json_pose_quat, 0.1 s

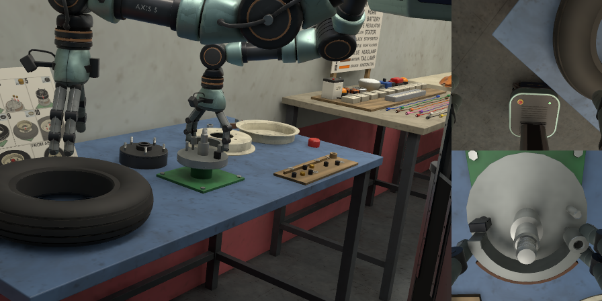R 397 -506 107, -1 -1 -100, 78 -62 0, 103, tips 0 -61 146, 12 59 147, -12 58 147. L 639 92 256, 0 0 -100, 0 -100 0, 126, tips 0 75 145, 12 -74 147, -12 -74 147. Base. Camera 426 1082 528, -5 -96 -27, -100 3 9
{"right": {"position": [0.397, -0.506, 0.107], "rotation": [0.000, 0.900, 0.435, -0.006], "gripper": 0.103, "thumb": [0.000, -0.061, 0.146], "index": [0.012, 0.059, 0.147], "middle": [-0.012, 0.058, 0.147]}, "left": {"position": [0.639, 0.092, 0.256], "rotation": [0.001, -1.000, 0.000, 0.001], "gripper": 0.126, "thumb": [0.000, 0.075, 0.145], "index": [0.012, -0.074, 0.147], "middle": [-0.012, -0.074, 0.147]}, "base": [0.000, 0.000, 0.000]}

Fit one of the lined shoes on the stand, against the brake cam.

{"right": {"position": [0.397, -0.505, 0.102], "rotation": [0.001, 0.900, 0.435, -0.006], "gripper": 0.088, "thumb": [0.000, -0.038, 0.147], "index": [0.012, 0.042, 0.149], "middle": [-0.012, 0.041, 0.149]}, "left": {"position": [0.638, 0.091, 0.256]}}
